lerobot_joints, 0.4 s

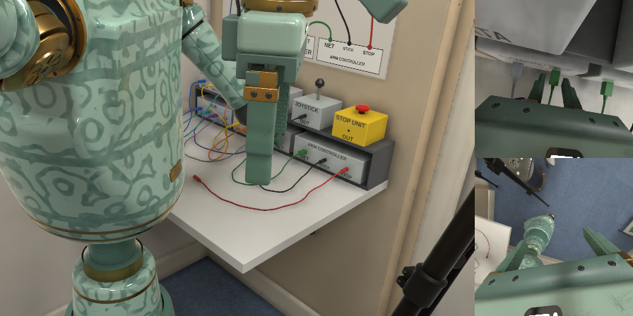R joints 141 64 -118 122 153 -115 92, 350 -297 451, 0 0 -100, 0 -100 0, 110. L joints 44 4 102 90 4 -77 -31, 260 658 54, 29 41 -87, 82 -57 0, 32. Torso joints 440. Base. Camera 393 -671 611, -17 89 -43, 98 21 4
{"right_j1.pos": 140.7, "right_j2.pos": 64.3, "right_j3.pos": -117.7, "right_j4.pos": 121.9, "right_j5.pos": 152.7, "right_j6.pos": -115.0, "right_j7.pos": 91.6, "right_grip.pos": 100, "left_j1.pos": 44.3, "left_j2.pos": 3.6, "left_j3.pos": 102.3, "left_j4.pos": 90.2, "left_j5.pos": 4.2, "left_j6.pos": -76.9, "left_j7.pos": -31.5, "left_grip.pos": 29, "t1.pos": 439.9, "forward.pos": 0.0, "left.pos": 0.0, "turn_left.pos": 0.0}

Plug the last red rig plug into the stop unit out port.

{"right_j1.pos": 140.7, "right_j2.pos": 64.3, "right_j3.pos": -117.7, "right_j4.pos": 121.9, "right_j5.pos": 152.7, "right_j6.pos": -115.0, "right_j7.pos": 91.6, "right_grip.pos": 100, "left_j1.pos": 44.3, "left_j2.pos": 3.3, "left_j3.pos": 102.3, "left_j4.pos": 90.6, "left_j5.pos": 4.6, "left_j6.pos": -76.9, "left_j7.pos": -31.7, "left_grip.pos": 29, "t1.pos": 440.0, "forward.pos": 0.0, "left.pos": 0.0, "turn_left.pos": 0.0}
